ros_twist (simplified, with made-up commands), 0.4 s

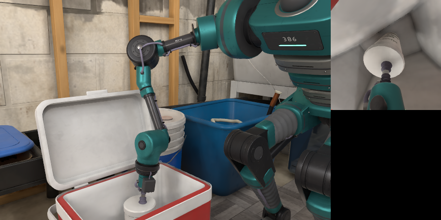R 467 -252 234, 13 -5 -99, -95 28 -14, 40. Camera 856 332 675, -62 -76 -23, -78 63 0

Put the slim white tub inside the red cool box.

twist: {linear: {x: 0.000, y: -0.001, z: 0.037}, angular: {x: 0.00, y: 0.00, z: 0.00}}
gripper: {position: 0.040}
